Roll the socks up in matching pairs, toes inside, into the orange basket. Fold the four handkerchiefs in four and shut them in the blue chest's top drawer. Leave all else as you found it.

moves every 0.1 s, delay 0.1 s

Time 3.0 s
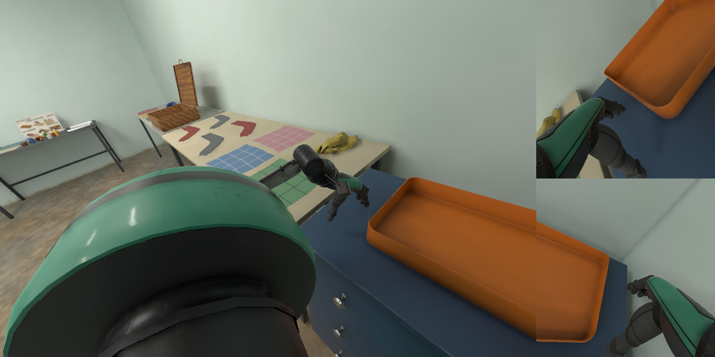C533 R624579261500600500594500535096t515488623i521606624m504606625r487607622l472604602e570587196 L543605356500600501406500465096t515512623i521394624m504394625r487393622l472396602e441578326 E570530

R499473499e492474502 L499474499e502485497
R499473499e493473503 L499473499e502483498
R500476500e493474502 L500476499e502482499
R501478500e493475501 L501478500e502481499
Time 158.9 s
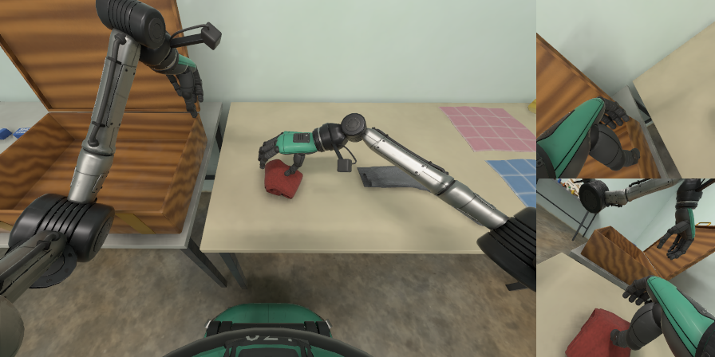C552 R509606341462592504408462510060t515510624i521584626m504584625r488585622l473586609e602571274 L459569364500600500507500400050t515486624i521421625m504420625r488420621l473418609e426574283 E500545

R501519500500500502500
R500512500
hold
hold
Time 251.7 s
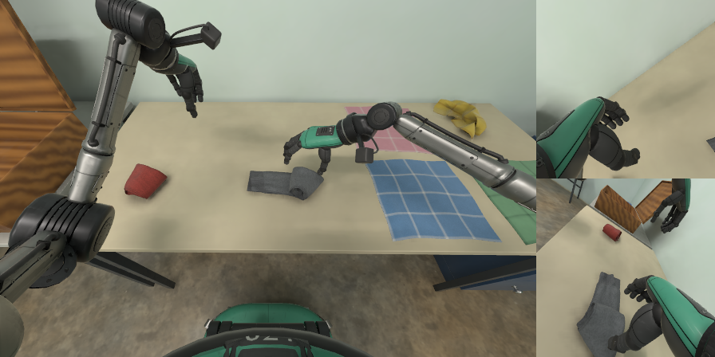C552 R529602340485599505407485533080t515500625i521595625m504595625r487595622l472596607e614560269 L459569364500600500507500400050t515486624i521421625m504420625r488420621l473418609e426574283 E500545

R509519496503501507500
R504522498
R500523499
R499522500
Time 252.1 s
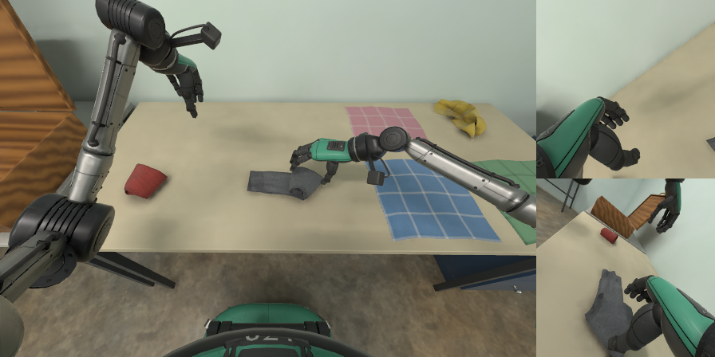C552 R533608339475596509409474533080t515499624i521595625m504595625r487595622l472596607e617563262 L459569364500600500507500400050t515486624i521421625m504420625r488420621l473418609e426574284 E500545

R499514500
hold
hold
hold
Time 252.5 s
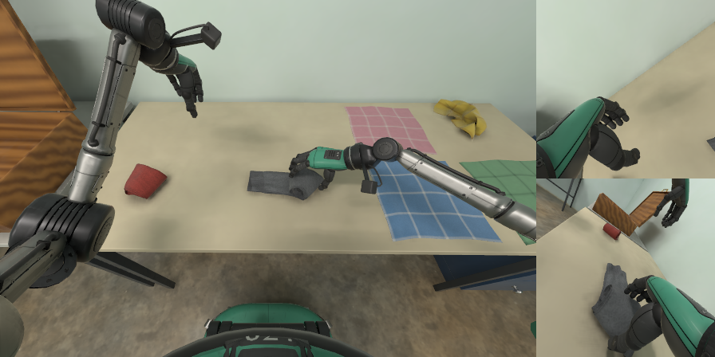C552 R532616339475596509409474533080t515499624i521595625m504595625r487595622l472596607e616566262 L459569364500600500507500400050t515486624i521421625m504420625r488420621l473418609e426574283 E500545

hold
R500500499
R500501500499500499500
R501502500
R500503500499500498500
R500504500
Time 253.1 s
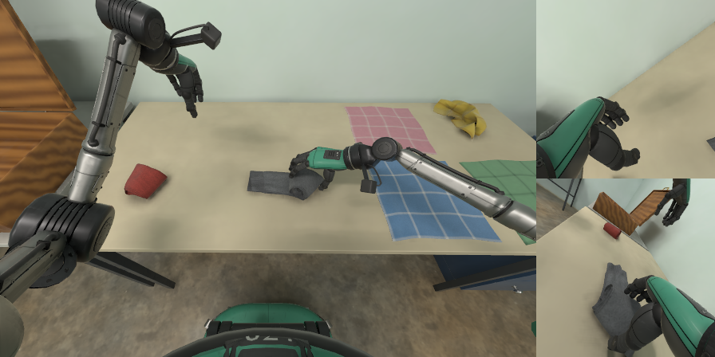C552 R533616339476597508409475533080t515499624i521595625m504595625r487595622l472596607e616566262 L459569364500600500507500400050t515486624i521421625m504420625r488420621l473418609e426574283 E500545

R500503500500500498500
R500503500
R500501500500500499500
hold
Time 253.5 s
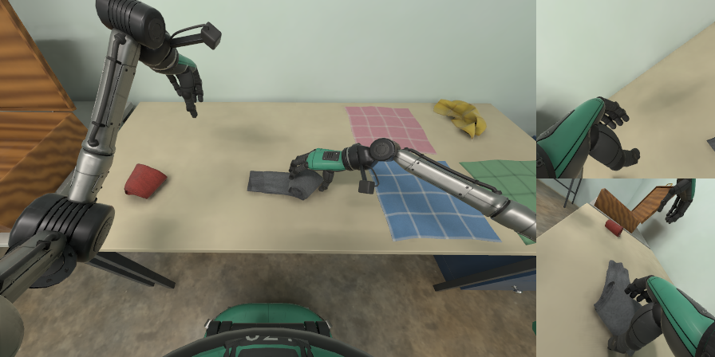C552 R533618339479597508409477533080t515499624i521595625m504595625r487595622l472596607e616566263 L459569364500600500507500400050t515486624i521421625m504420625r488420621l473418609e426574283 E500545

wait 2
R499500500t500505500i500494500m500495500r500495500l500497501
R498500500t500511500i500489500m500489500r500490500l500492503
R498500500499500499500t500508500i500494500m500493500r500494500l500493502
R498500501t501513500i500494500r500495500l500494501
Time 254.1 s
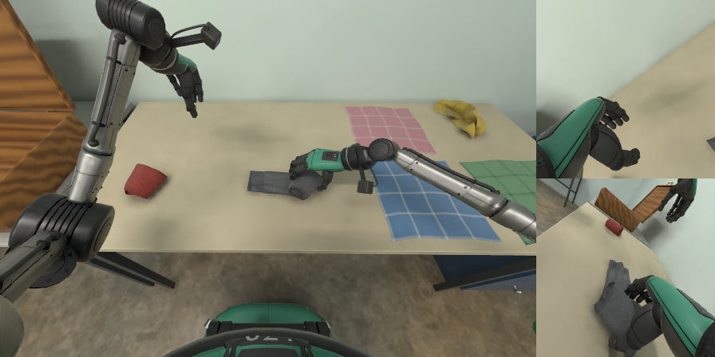C552 R532618339479597508408478533070t515504625i521589625m504590625r487589622l472592608e615566263 L459569364500600500507500400050t515486624i521421625m504420625r488420621l473418609e426574283 E500545

R498500501t502531495i500484499m500492499r500494500l500494500
R498500501t504545487i500474496m500486497r500494500l500495500
R498499500t503534489i500478496m500484498r500491500l500492500
R497500500t501513496i500487498m500487499r500488500l500489500
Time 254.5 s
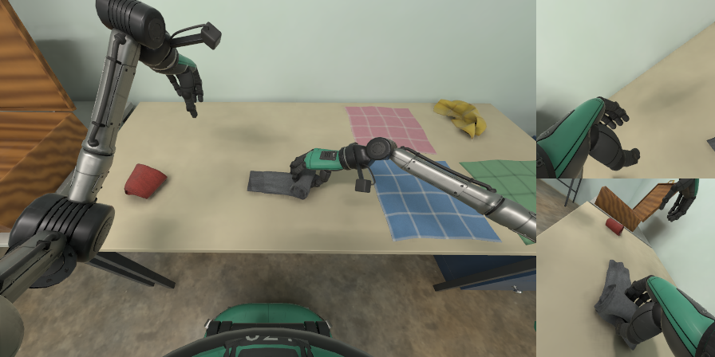C552 R532618339480598507408479534035t516528623i521576625m504582625r487583622l472584609e615566264 L459569364500600500507500400050t515486624i521421625m504420625r488420621l473418609e426574283 E500545

R497500501500500499500t499498502i500492499r500486500l500487500
R498500501t499495503i499495500m500496501l500491500
R498499500t499493503i500498500m500499501r500497500l500497500
R498500500500500499500t498487503i500505501m500504501r500504500l500504500
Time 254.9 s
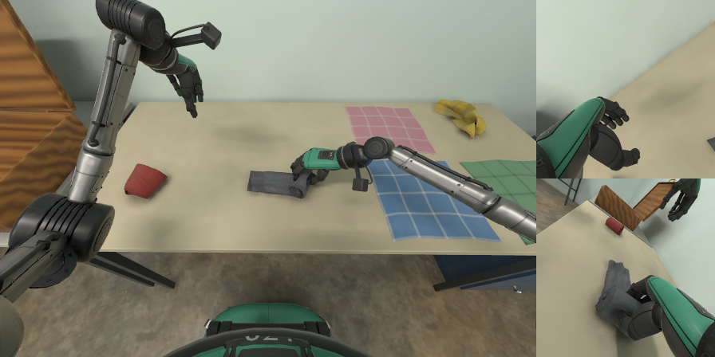C552 R531618340481598507408480534011t517540620i521564624m504567624r487567622l472569609e614566265 L459569364500600500507500400050t515486624i521421625m504420625r488420621l473418609e426574283 E500545

Rt498483503i500509501m500506501r500507499l500507500
R499500500499500499500t499485502
R498499500
R498499501500500499500t500497500
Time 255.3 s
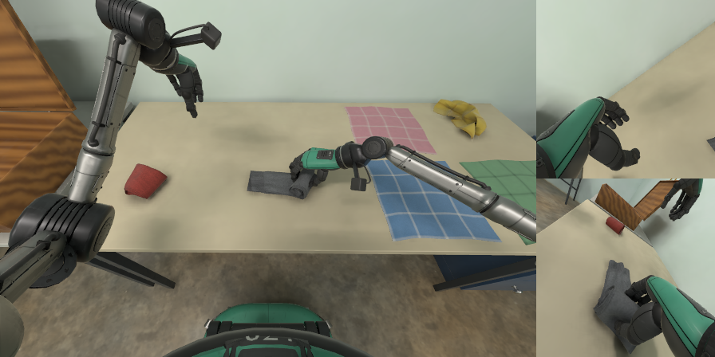C552 R530618340482598506408481534034t515523624i521572625m504572625r487573621l472575609e614566266 L459569364500600500507500400050t515486624i521421625m504420625r488420621l473418609e426574283 E500545

R499499501500500498500
R499499500
hold
hold
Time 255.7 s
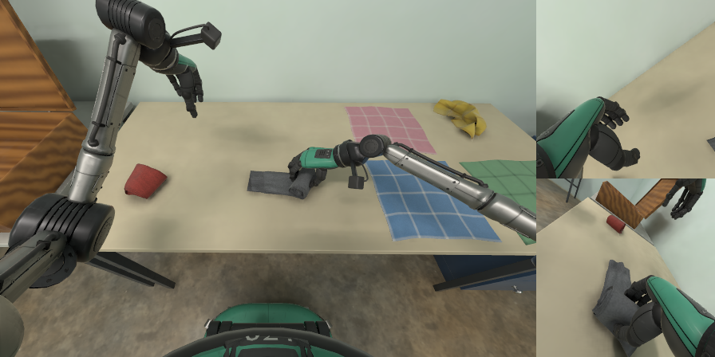C552 R530618340484599506408483534038t515520624i521573625m504573625r487574621l472575609e613566267 L459569364500600500507500400050t515486624i521421625m504420625r488420621l473418609e426574283 E500545

hold
R500500500t500504500i500495500m500495500r500496500l500495500
hold
Rt500504500i500495500m500495500r500496500l500495500
Rt500503500i500495500m500495500r500496500l501495500
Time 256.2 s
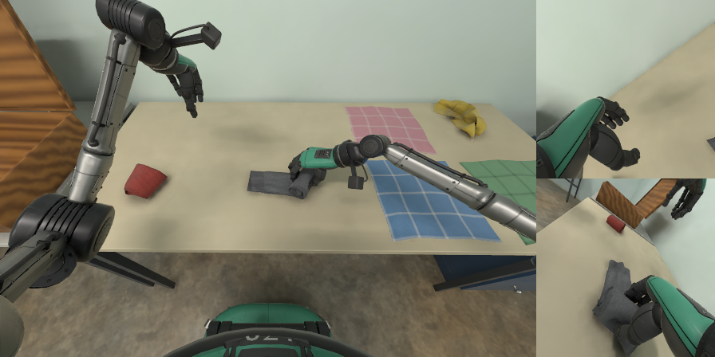C552 R530618340484599506408483534030t515523624i521569625m504569625r487570621l472571609e613566267 L459569364500600500507500400050t515486624i521421625m504420625r488420621l473418609e426574283 E500545

Rt500503500i500495500m500494500r500496500l501495500
Rt500503500i500495500m500494500r500496500l500494500
Rt500504500i500495500m500494500r500496500l500495500
Rt500504500i500495500m500494499r500496500l500495500
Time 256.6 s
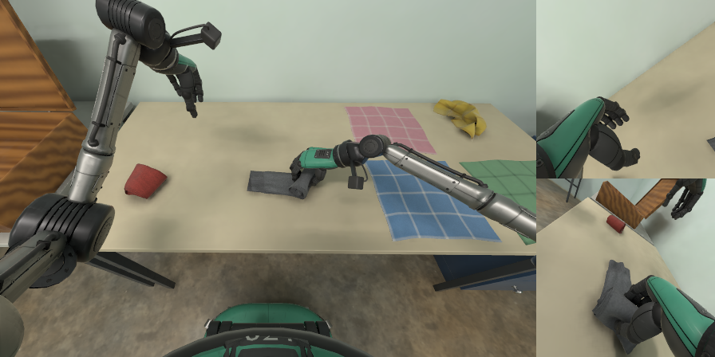C552 R530618340484599506408483534023t515526624i521564625m504563626r487566621l473565609e613566267 L459569364500600500507500400050t515486624i521421625m504420625r488420621l473418609e426574283 E500545

Rt500504500i500494500m500494499r500496500l500494500
Rt500505500i500494500m500494500r500496500l500494500
Rt500505500i500494500m500495500r500496500l500494500
Rt500506500i500493500m500494500r500496500l500494500
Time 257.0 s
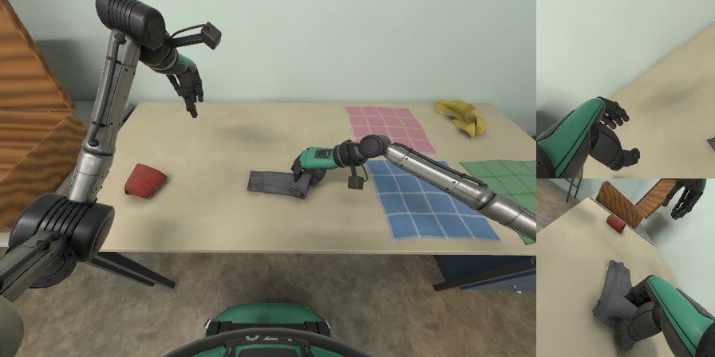C552 R530618340484599506408483534013t515529625i521557626m504556626r487560621l472557609e613566267 L459569364500600500507500400050t515486624i521421625m504420625r488420621l473418609e426574283 E500545

Rt500507500i500492499m500493499r500496500l500494500
Rt500504499i500491498m500492499r500496500l500495500
Rt500513497i499491497m501495498r500494500
Rt503532489i498482493m501491495r500491500
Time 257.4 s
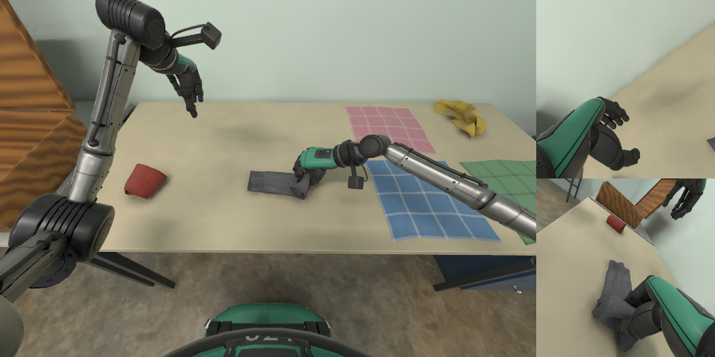C552 R530618340484598506408483534009t515528626i521553626m503553627r487556621l472550610e613566267 L459569364500600500507500400050t515486624i521421625m504420625r488420621l473418609e426574283 E500545

Rt505546478i497475488m502487492
Rt506549472i497472485m502485491
Rt506549472m500484491
hold
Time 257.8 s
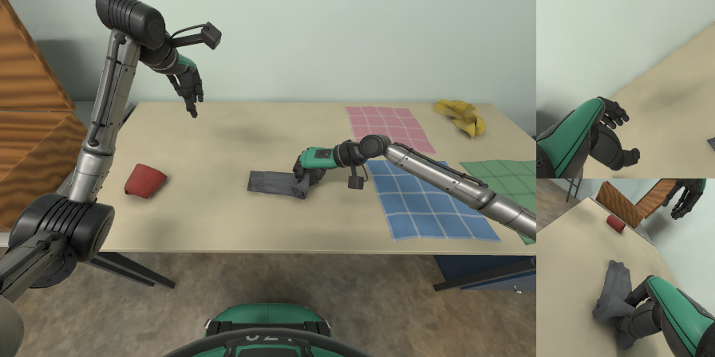C552 R530618340484599506408483534005t515532625i521552626m504552627r487549622l472549610e613566267 L459569364500600500507500400050t515486624i521421625m504420625r488420621l473418609e426574283 E500545

R500501500t506548473i496471485
hold
R499501500m500483491
Rt506549473
